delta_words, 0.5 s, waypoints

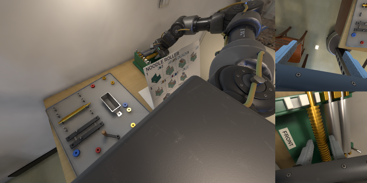R 125 549 692, -28 87 40, -48 -49 73, 37. L -545 275 -64, 0 100 0, 85 0 53, 110. Base. Head -42 56. Camera 671, 0 83 56, 100 0 0

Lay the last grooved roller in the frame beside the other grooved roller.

R right 2 up 3 near 1 L right 0 B500500500
